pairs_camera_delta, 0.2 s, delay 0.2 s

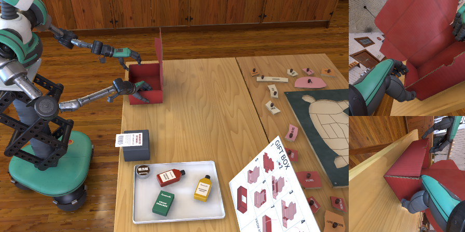R -139 -89 1699, 66 55 52, -6 -65 76, 14, tips 16 33 123, 21 62 125, 4 61 125, -13 61 121, -28 60 109. L -231 -282 1842, 44 58 68, -89 40 23, 60, tips 15 -9 125, 21 -84 125, 4 -84 125, -12 -84 122, -27 -86 109. Base. Camera 1892, -1 -75 -66

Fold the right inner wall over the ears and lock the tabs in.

R: position x=+0 y=+11 z=+10 rotation rx=-0.8 ry=+6.2 rz=-7.9 grip=-14 thumb thumb_x=+1 thumb_y=+6 thumb_z=-1 index index_x=+0 index_y=-4 index_z=-2 middle middle_x=+0 middle_y=-2 middle_z=-1 ring ring_x=+0 ring_y=-2 ring_z=+0 little little_x=+0 little_y=+0 little_z=+0 | L: position x=-3 y=+8 z=+6 rotation rx=+0.0 ry=-0.2 rz=-0.2 thumb thumb_x=+0 thumb_y=-1 thumb_z=+0 index index_x=+0 index_y=+0 index_z=+0 middle middle_x=+0 middle_y=+0 middle_z=+0 ring ring_x=-1 ring_y=+0 ring_z=+0 little little_x=+0 little_y=+1 little_z=+0 | base forward=+0 left=+0 turn_left=+0.0
